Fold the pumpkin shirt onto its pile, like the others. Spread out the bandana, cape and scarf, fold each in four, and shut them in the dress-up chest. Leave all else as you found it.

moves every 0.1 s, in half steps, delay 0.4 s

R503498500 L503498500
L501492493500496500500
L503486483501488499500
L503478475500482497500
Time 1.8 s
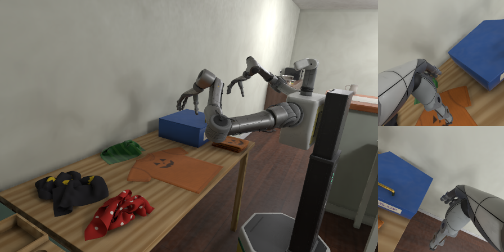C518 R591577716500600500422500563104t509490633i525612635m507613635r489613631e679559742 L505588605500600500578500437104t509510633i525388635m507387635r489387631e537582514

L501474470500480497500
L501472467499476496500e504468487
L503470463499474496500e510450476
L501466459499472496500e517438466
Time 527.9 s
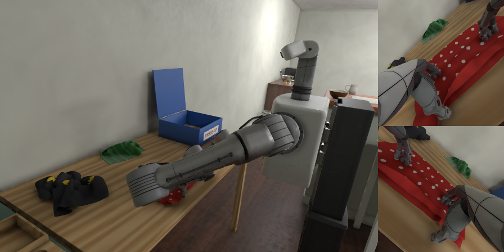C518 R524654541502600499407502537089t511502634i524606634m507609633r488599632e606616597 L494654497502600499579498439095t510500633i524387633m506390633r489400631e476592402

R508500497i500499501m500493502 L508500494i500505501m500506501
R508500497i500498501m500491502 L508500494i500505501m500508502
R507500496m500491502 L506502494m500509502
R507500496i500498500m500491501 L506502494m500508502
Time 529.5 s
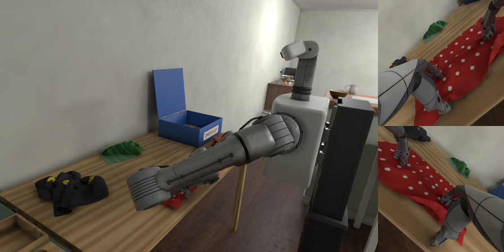C518 R528654539500600500407500537094t510496634i525606635m506605635r488607632e609617597 L498654494500600500579500439079t511492636i525401636m507393635r489399631e477593400

Lt499501499
hold
Rt500502500i500496500m500497500r500499500 Lt500501500
R501496501t501505500i500493500m500494500r500496500 Li500501500m500504501r500501500
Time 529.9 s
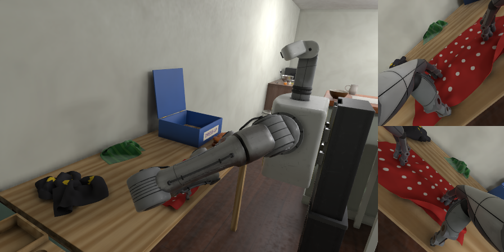C518 R529654539500600500407500537095t510496634i525607635m506606635r488607632e609617597 L499654493500600500579500439085t511498635i525400635m507392635r489401631e477594400

R501492501t501508500i500490500m500491500r500492500
R501486501499500499500t502510500i500490500m500489500r500490500 Lr500501500
R500482503t502511500i500489500m500490500r500489500
R501480504500500497500t502511500i500489500m500490500r500489500
R500478506t502511500i500489500m500489500r500489500
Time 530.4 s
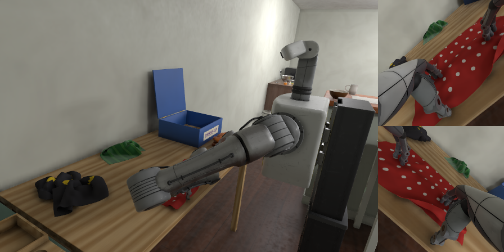C518 R529653539500600500407500537086t510499634i525601635m507602635r488604632e609617597 L498654493500600500579500439086t510499634i525400635m507393635r489403631e477594400

R500480506t502511500i500490500m500489500r500490500
R500482508499500499500t502510500i500490500m500489500r500490500
R500484508t501509500i500489500m500489500r500489500
R500486508499500499500t501509500i500490500m500490500r500489500
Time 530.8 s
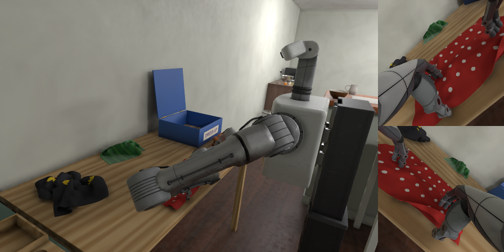C518 R529650540502600499407502537059t512513634i525587635m506589635r489590632e608616598 L498654493500600500579500439086t510499634i525400635m507393635r489403631e477594400

R501490510t501508500i500497500m500495500r500495500
R500492511t500502500i500497500m500497500r500495500e500484511
R500494511501502499500t500502500
R500496514i500499500
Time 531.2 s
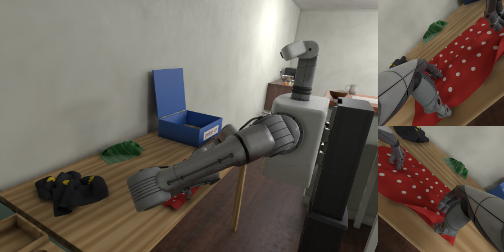C518 R529646542503600499407503537033t514525634i525574635m506574635r489576632e608613599 L498654493500600500579500439086t510499634i525400635m507393635r489403631e477594400

R499496516500502500500t501512498i499495499m500496499
R500496517t500501500i500500501m500499500
R502498518499502499500t500504499i500498500m500499500
R500498520t499496501i501502500m500502500
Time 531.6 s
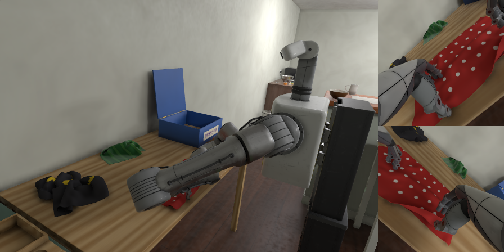C518 R529645544504600499408504538024t515530634i525569635m506570635r489570632e608611601 L498654493500600500579500439086t510499634i525400635m507393635r489403631e477594400

R499496518500502500500i500501500m500501500
R499498518
R499498518500502500500
R500500517500502500500
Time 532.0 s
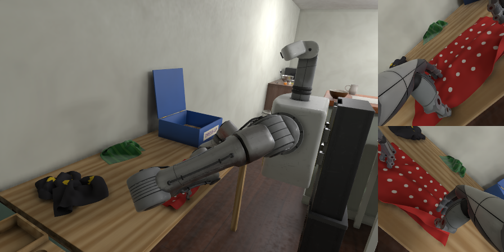C518 R529645548504600498408505539017t516535633i525568635m506568635r489570632e610609603 L499654493500600500579500439086t510499634i525400635m507393635r489403631e477594400

R500502517500502500500
R499504518500502497500
R499506518
R499510516499502499500
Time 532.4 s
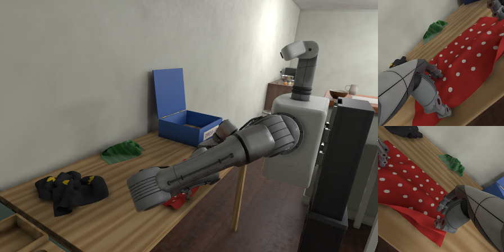C518 R528645552504600498408505540021t516532634i525569635m506569635r489570632e612607605 L499654493500600500579500439086t510499634i525400635m507393635r489403631e477594400

R500512511
R500512508
R500512503500500500500
R501514501
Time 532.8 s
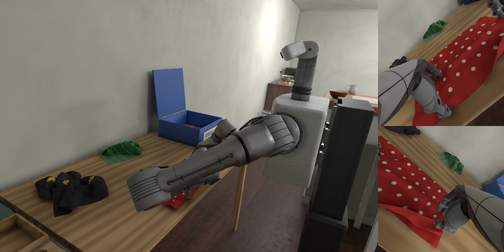C518 R528646556506600497409506541021t516532634i525569635m506569635r489570632e614605606 L498654493500600500579500439086t510499634i525400635m507393635r489403631e477594400

R501514499
R501514499
R501512499
R501508499e497498500
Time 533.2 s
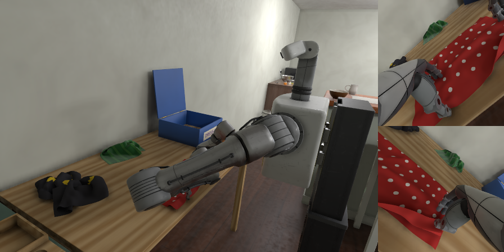C518 R527649558506600497409507541021t516532634i525569635m506569635r489570632e615606606 L499654493500600500579500439086t510499634i525400635m507393635r489403631e477594400

R501504499
hold
hold
hold
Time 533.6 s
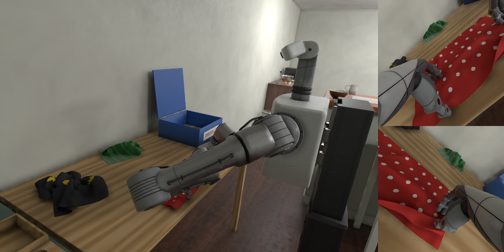C518 R527652558506600497409507541021t516532634i525569635m506569635r489570632e616607605 L499654493500600500579500439086t510499634i525400635m507393635r489403631e477594400

R501502499
R503504500501502501500
R503504500503502503500
R503504500
R501504499501500501500
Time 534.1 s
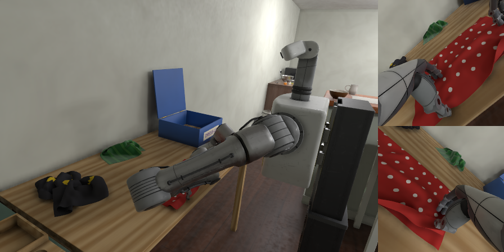C518 R527652558506600497409507541021t516532634i525569635m506569635r489570632e616607605 L499654493500600500579500439086t510499634i525400635m507393635r489403631e477594400

hold
hold
R506502497499500501500t500498500i501503500m500503500r500502500
R508504497500498503500t499493500i501507500m500507501r500506500
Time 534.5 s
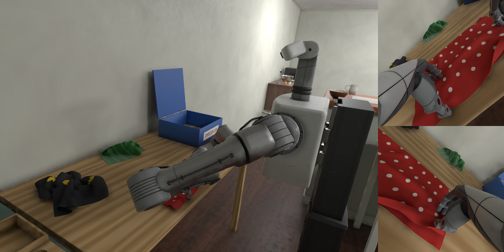C518 R528653558505600498410505542021t516532634i525569635m506569635r489569632e617608605 L499654493500600500579500439086t510499634i525400635m507393635r489403631e477594400

R510504496t498489500i500511500m500511501r500509500
R508504494t497485500i500515500m500515501r500510500
R508504494500500500500t497482500i500518500m500518500r500511500
R507504496t497481499i500520499m500521500r500511500
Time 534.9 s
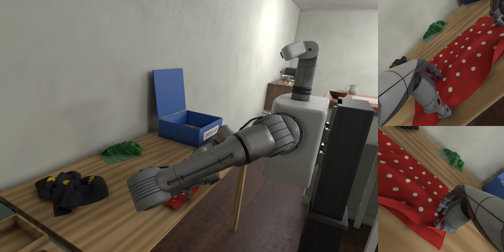C518 R528654558504600498410504542023t515532634i525570635m506570635r489571632e618608605 L498654493500600500579500439086t510499634i525400635m507393635r489403631e477594400

R508504497500500500500t497481498i500520499m500521499r500511500
R508504497t499492500i500518498m500520499r500511500
R507502496500500500500t499497501i500516498m500519499r500511500
R507502496t500498501i500508500m500517499r500510499
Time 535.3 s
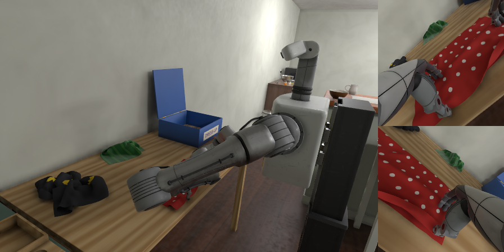C518 R529654557502600499409503542056t513514634i525586635m506585635r489584632e619608604 L499654493500600500579500439086t510499634i525400635m507393635r489403631e477594400

R507502496t500498500i500497502m500511499
R507502496i500491502m500504500r500503500
R507500496m500498501
R508500497500500500500i500494501m500495502
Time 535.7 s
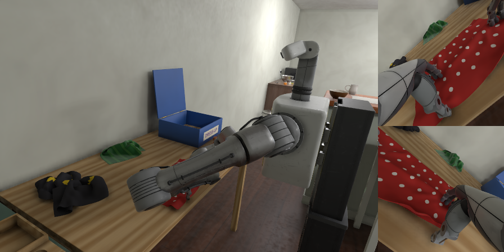C518 R531654557502600499409502542092t511502634i525610633m506609633r488598632e621609604 L499654493500600500579500439086t510499634i525400635m507393635r489403631e477594400

R510502496i500495501m500493502
R508502494i500496501m500492502
R508502494m500491502
R507502496m500490501
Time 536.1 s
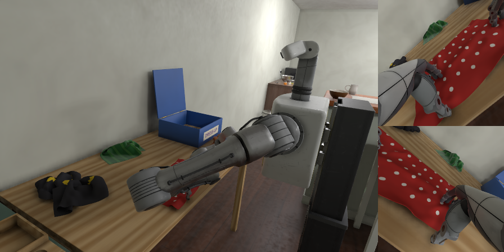C518 R532654556501600499409502542094t510500634i525604635m507614633r488603632e621609604 L499654493500600500579500439086t510499634i525400635m507394635r489403631e477594400

R510502496m500490501
R510504496499500499500i500501500m499490501
R510504496m499492501
R507504496i500502500m500493501
